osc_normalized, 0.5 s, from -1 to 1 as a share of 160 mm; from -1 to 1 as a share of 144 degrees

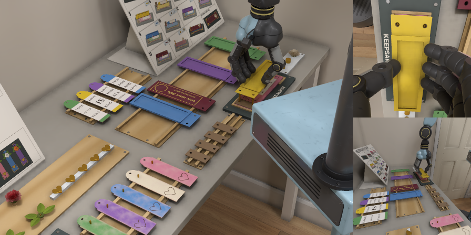R 493 13 76, 0 0 -100, 84 54 0, 33, tips 0 -30 176, 30 26 178, 0 26 178, -30 26 178. Camera -551 719 853, 73 -33 -60, -41 -91 -1

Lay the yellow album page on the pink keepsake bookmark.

[0.000, -0.002, -0.140, 0.000, 0.000, 0.000, 0.77, 0.000, 0.000, 0.000, 0.000, 0.000, 0.000, 0.000, 0.000, 0.000, 0.000, 0.000, 0.000]
